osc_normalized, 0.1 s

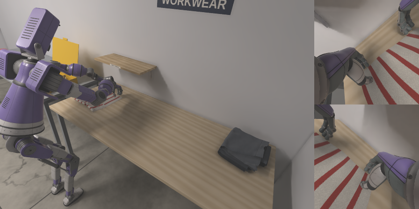R 653 -81 833, 1 0 -100, 100 9 1, 36, tips 15 21 124, 21 72 126, 4 72 125, -13 72 122. L 664 117 831, 0 0 -100, -98 20 0, 36, tips 15 -22 124, 21 -72 125, 4 -72 125, -12 -73 121. Base. Camera -371 -1121 1639, 74 42 -53, 53 -85 7

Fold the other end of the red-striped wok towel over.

[0.000, -0.001, -0.020, 0.000, 0.000, 0.000, 0.25, 0.000, 0.000, 0.000, 0.000, 0.000, 0.000, 0.000, 0.000, 0.000, 0.000, 0.000, 0.000, 0.000, 0.001, -0.020, 0.000, 0.000, 0.000, 0.26, 0.000, 0.000, 0.000, 0.000, 0.000, 0.000, 0.000, 0.000, 0.000, 0.000, 0.000, 0.000, 0.000, 0.000, 0.000]
